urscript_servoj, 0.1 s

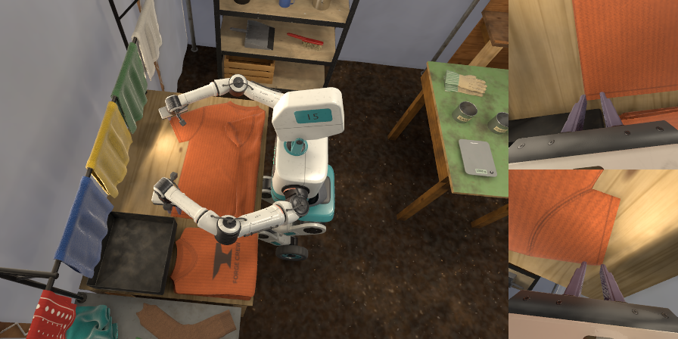R joints 104 14 -113 47 -92 86 -90, 674 -258 842, 22 -36 -91, 85 53 0, 33. L joints 113 33 -116 70 -67 85 -57, 564 249 843, -1 0 -100, -100 -2 1, 33. Torso joints 198. Base. Camera 239 747 2304, -1 -46 -89, -99 -9 6
servoj([1.8204, 0.2431, -1.9636, 0.8225, -1.6026, 1.4939, -1.5760]) # right
rq_move(189) # right
servoj([1.9710, 0.5687, -2.0181, 1.2250, -1.1766, 1.4913, -0.9920]) # left
rq_move(189) # left
set_torso([0.198])
set_base([0.000, 0.000, 0.0000])

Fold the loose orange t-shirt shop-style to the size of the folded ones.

servoj([1.8224, 0.2476, -1.9642, 0.8331, -1.6045, 1.4907, -1.5700]) # right
servoj([1.9740, 0.5719, -2.0184, 1.2335, -1.1801, 1.4871, -0.9875]) # left
